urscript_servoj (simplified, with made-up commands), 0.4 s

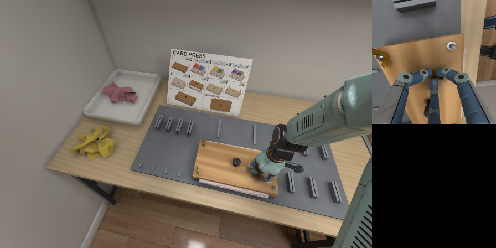R joints -1 25 127 0 22 -141, 370 5 80, -1 0 -100, -78 62 0, 12, tips 0 -13 147, 11 6 147, -13 9 147. Torso joints 293. Base. Camera 44 227 738, 60 14 -79, 23 -97 0
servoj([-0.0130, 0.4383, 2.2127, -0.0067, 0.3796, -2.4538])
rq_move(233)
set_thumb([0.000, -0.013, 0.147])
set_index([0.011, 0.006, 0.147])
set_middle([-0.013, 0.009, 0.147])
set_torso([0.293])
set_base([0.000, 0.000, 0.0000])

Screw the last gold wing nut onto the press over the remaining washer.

servoj([-0.0046, 0.4050, 2.2212, -0.0032, 0.4052, -2.4786])
rq_move(254)
set_thumb([0.000, -0.005, 0.144])
set_index([0.003, 0.001, 0.143])
set_middle([-0.004, 0.001, 0.142])
